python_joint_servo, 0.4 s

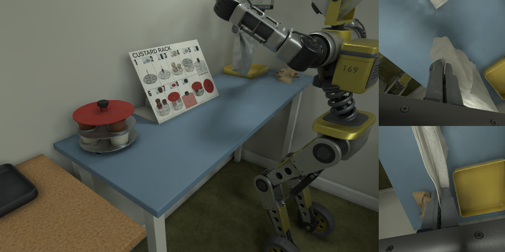R joints 139 20 -125 70 -43 95 -63, 479 -145 322, 0 0 -100, 98 18 0, 2. L joints 123 29 -91 85 -61 102 -73, 434 105 320, 4 -8 -100, 73 -68 8, 2. Torso joints 351. Base. Camera -343 1077 463, 66 -59 -46, -66 -75 0
right.servo_j([2.427, 0.350, -2.183, 1.230, -0.756, 1.658, -1.091])
right.gripper.move(0.002)
left.servo_j([2.153, 0.507, -1.582, 1.481, -1.063, 1.786, -1.269])
left.gripper.move(0.002)
torso.move(0.351)
base.move(0.000, 0.000, 0.000)

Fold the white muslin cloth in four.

right.gripper.move(0.000)
left.servo_j([2.184, 0.491, -1.625, 1.478, -1.057, 1.782, -0.982])
left.gripper.move(0.000)
